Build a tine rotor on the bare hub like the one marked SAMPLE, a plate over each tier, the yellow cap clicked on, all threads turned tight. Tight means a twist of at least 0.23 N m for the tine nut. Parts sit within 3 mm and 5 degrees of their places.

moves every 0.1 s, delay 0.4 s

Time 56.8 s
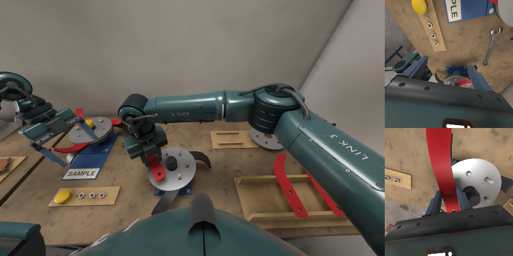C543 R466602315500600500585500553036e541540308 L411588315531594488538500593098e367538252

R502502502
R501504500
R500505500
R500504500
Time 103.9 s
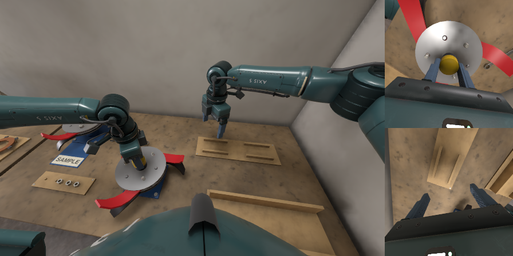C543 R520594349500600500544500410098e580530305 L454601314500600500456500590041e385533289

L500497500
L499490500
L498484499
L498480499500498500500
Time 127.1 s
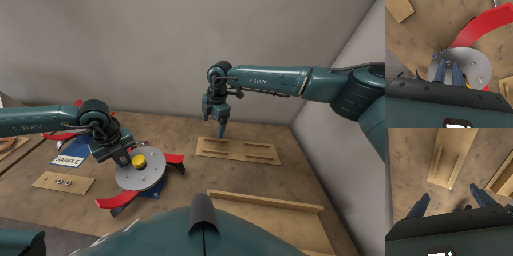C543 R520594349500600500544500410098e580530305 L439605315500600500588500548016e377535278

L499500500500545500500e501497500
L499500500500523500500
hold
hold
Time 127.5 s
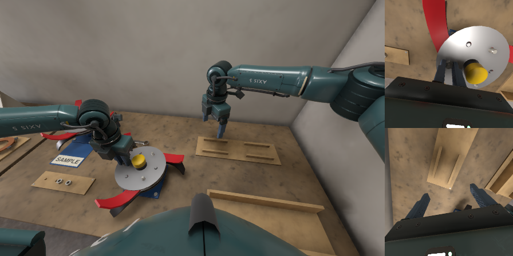C543 R520594349500600500544500410098e580530305 L439605315500600500594500465016e377535278

hold
L499500500500499501510
L499500500500499501508
hold
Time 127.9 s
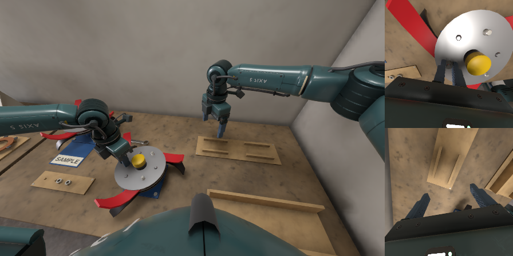C543 R520593349500600500544500410098e580530305 L440605315501600500584500446016e377533278

L500500500500500500500
L501500500500487500500
L501500500500464500500
L500500500500448500500
L500500500501443499500
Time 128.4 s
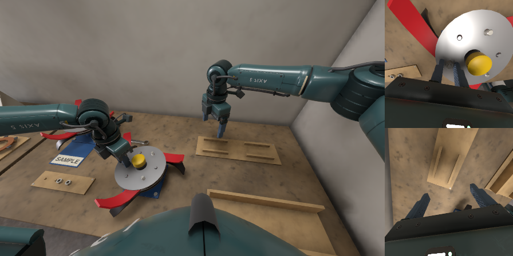C543 R520593349500600500544500410098e580530305 L439605315500600500585500447024e377533278

L500500500501442499500e498499498
L500500500500442500500
L500500500500441500500
L500501500501441500500
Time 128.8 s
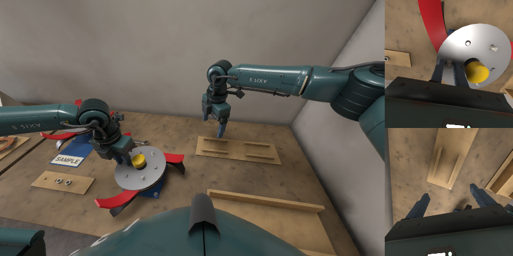C543 R520593349500600500544500410098e580530305 L439605315500600500600500500024e377534278

L500500500501442500500e499499499
L500500500500442499500
L500499500500442499500
L500500500500441500500e501499501
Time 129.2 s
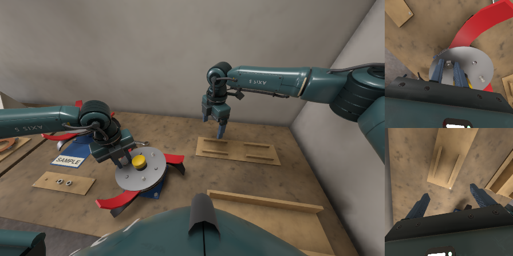C543 R520594349500600500544500410098e580531305 L439606315500600500563500577024e377536278

L500500500500441500500
L500500500501442500500
L500500500501442500500
L500500500500442500500e501499501
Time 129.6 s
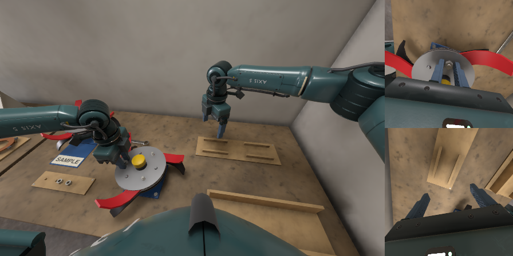C543 R520594349500600500544500410098e580530305 L439605315500600500482500598024e377535278

L500500500500442500500
L500500500501442500500
L500500500501442500500
L500500500500442500500e499498500
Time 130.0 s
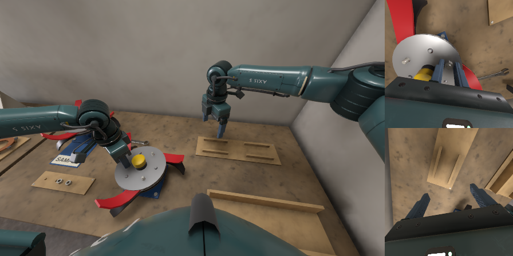C543 R520593349500600500544500410098e580530305 L439605315500600500413500549024e377535278

L500500500500441500500
L500500500500442500500
L500500500501442500500
L500500500501442500500e499499499
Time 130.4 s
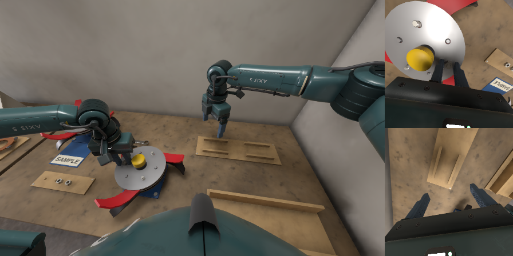C543 R520593349500600500544500410098e580530305 L439605315500600500406500465024e377535278

L500500500500455499500
L500500500500478500500
hold
L500500500500500500500
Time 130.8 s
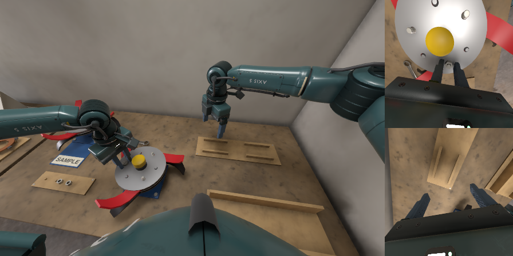C543 R520594349500600500544500410098e580531305 L439606315500600500467500406024e377536278

hold
L500500500500500500489
hold
hold
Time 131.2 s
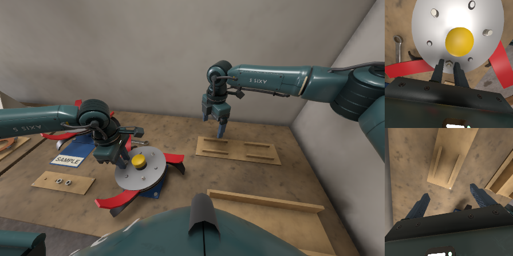C543 R520593349500600500544500410098e580530305 L439605315500600500496500400024e377536278

hold
L500500500500514500500
L500500500500537500496
L500500500499552500500
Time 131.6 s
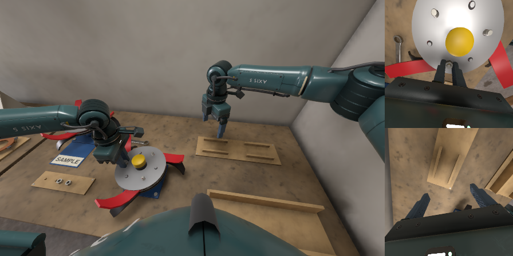C543 R520593349500600500544500410098e580530305 L439605315500600500497500400016e377536278

L500500500499557500500e501497501
L500500499500558500500
L500500499500558500500
L500500499499558501500
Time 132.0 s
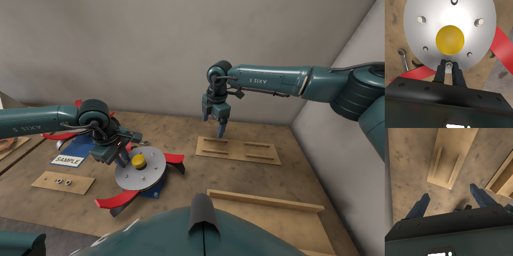C543 R520593349500600500544500410098e580530305 L439605315500600500452500412016e377536278

L500500499499558501500e500498501
L500500499499558501500
L499500499499558501500
L499500499499559500500e499498499
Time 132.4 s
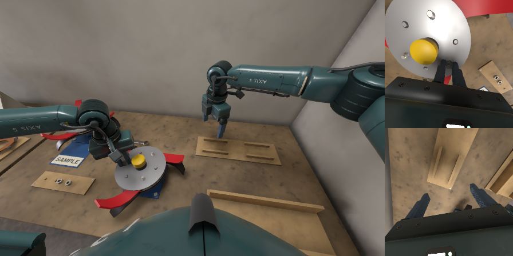C543 R520594349500600500544500410098e580530305 L440605315500600500402500480016e377536278

L499500499500558500500
L499500499500558501500
L499500499499559501500
L499500500499558501500e502497502
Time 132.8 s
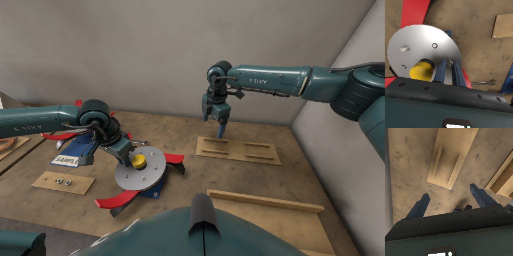C543 R520594349500600500544500410098e580530305 L440606315500600500422500562016e377535278

L499500500499558501500
L498500500500558501500
L498500500500558500500
L499500500500558500500e499497499
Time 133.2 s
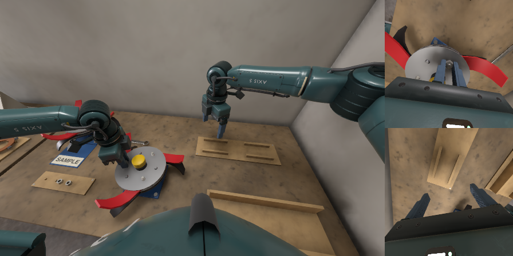C543 R520594349500600500544500410098e580530305 L440605315500600500498500600016e377535278

L499500500500558501500
L499500501500559501500
L499500501499558501500
L499500501499558501500e502498502
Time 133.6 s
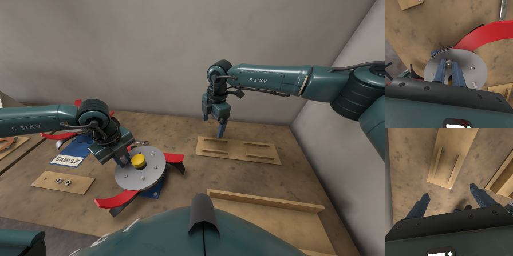C543 R520594349500600500544500410098e580530305 L440606315500600500575499566016e377535278

L499500501500559501500
L499500501500546500500
L499500501500522500500
hold
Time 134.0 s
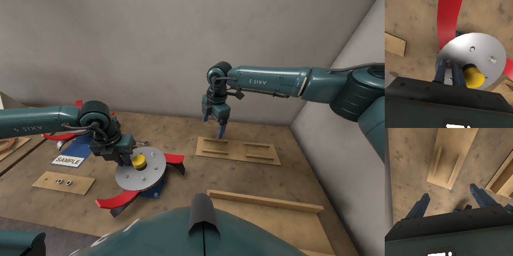C543 R520594349500600500544500410098e580530306 L440606315500600500599500485016e377534278

hold
L500500501500500500510
L500500501500500500508
hold
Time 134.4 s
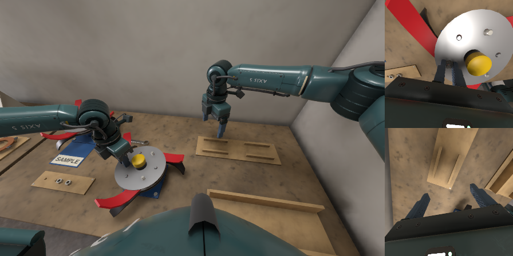C543 R520593349500600500544500410098e580530306 L439605315500600500585500447016e377534278

hold
L500500499500496500500
L500500499501476500500
L500500500501454500500e500499500
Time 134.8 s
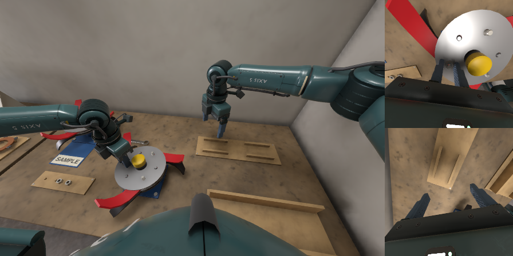C543 R520593349500600500544500410098e580530305 L439605315500600500584500446024e377534278

L500500500500444500500
L500500500500442500500
L500500500500442500500e501499501
L500500500501442500500
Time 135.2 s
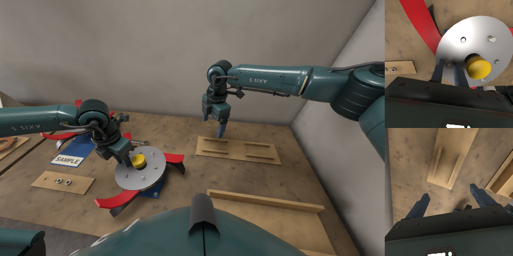C543 R520593349500600500544500410098e580530305 L439606315500600500598500479024e377534278

L500500500501442500500
L500500500500442499500
L500500500500441499500e499499499
L500500500501442500500
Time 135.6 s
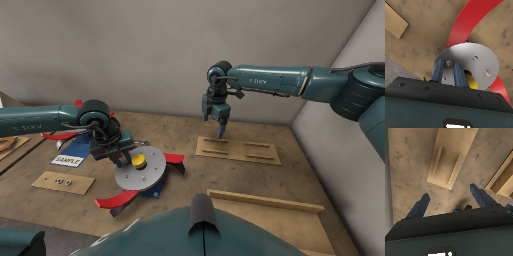C543 R520593349500600500544500410098e580530305 L439605315499600500579500561024e377534278

L500500500501443500500
L500500500500442500500
L500500500500441500500e501499501
L500500500501441500500
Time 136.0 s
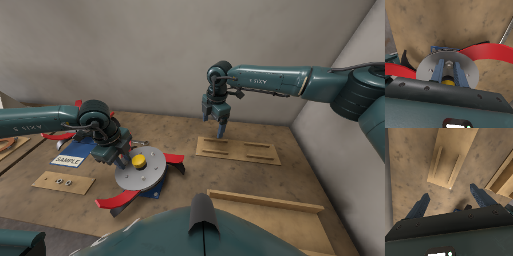C543 R520594349500600500544500410098e580530305 L439606315500600500504500600024e377535278

L500500500501441500500
L500500500500442499500e499500499
L500500500500442500500
L500500500501442500500
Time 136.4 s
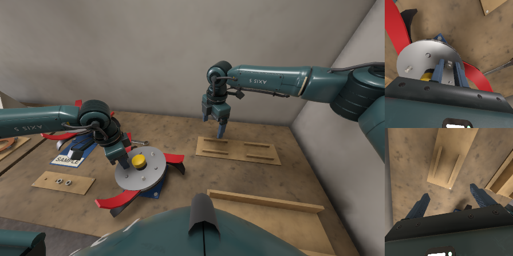C543 R520593349500600500544500410098e580530305 L439605315500600500426500567024e377535278

L500500500501442500500
L500500500500442500500e501499501
L500500500500442500500
L500500500500443500500
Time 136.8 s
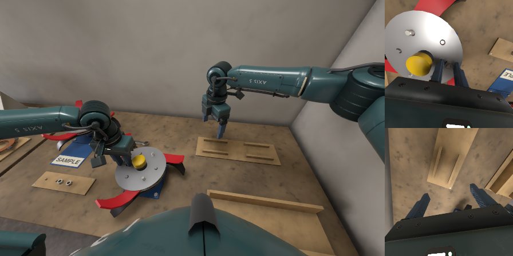C543 R520594349500600500544500410098e580531305 L439606315500600500401500486024e377537278

L500500500501442500500e500500500
L500500500501446500500
L500500500500466499500
hold
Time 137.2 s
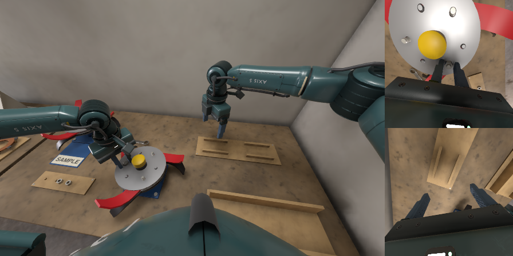C543 R520594349500600500544500410098e580530305 L439606315500600500447500415024e377536278

L500500500500498500500
hold
hold
L500500500500500500486
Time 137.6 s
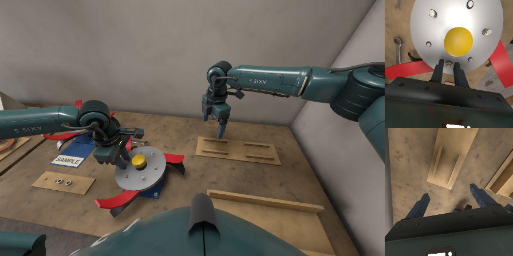C543 R520594349500600500544500410098e580530305 L439606315500600500496500400024e376537278

hold
hold
hold
L500500500500504500500
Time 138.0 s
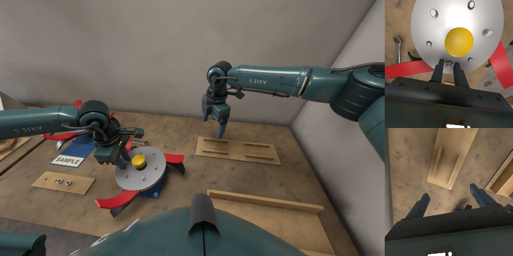C543 R520594349500600500544500410098e580530305 L439606315500600500496500400024e376537278

L500500500500523500493
L500500500500544500500e500496500
L500500499499555501500
L500500499499556501500
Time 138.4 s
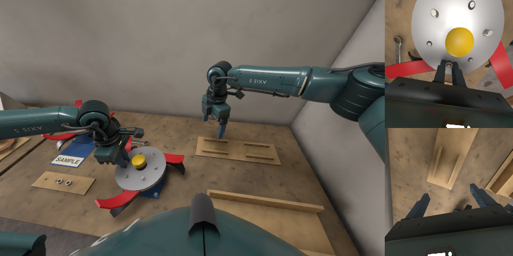C543 R520594349500600500544500410098e580530305 L439606315500600500494500400016e376537278

L500500499499556500500
L500500499499556500500
L500500499499557500500
L499500499499555501500e500498500
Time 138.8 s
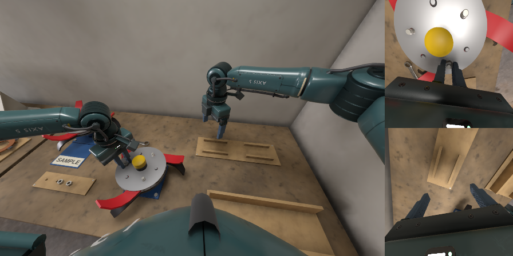C543 R520595349500600500544500410098e580531305 L439607315500600500428500430016e377537278

L499500499499556501500
L499500499499556501500
L499500499500557501500e500497500
L499500499500557501500
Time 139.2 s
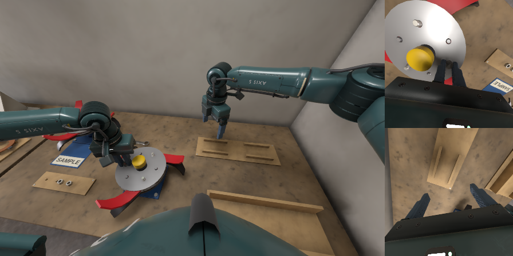C543 R520594349500600500544500410098e580531305 L440606315500600500400500507016e377536278

L499500499499556501500
L499500499499556501500
L499500499499556501500e502497502
L499500500500556501500
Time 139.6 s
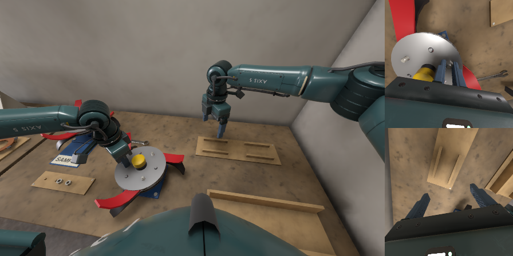C543 R520593349500600500544500410098e580530305 L440606315500600501439500579016e377535278

L499500500500555501500
L499500500499556501500
L499500500499556501500e500496501
L499500500500556501500
